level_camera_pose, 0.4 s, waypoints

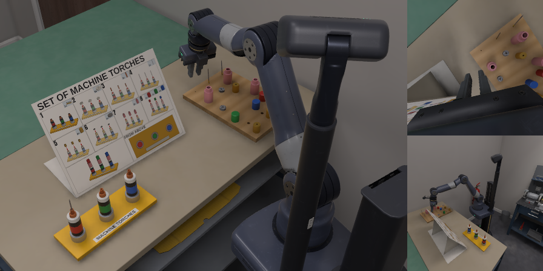R -30 990 1397, -12 97 22, 90 0 44, 18. Base. Camera 1147, 0 67 74, 100 0 0
R492748599488597522590500544018 B500500500

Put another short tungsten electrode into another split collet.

R505762631491597524594500534018
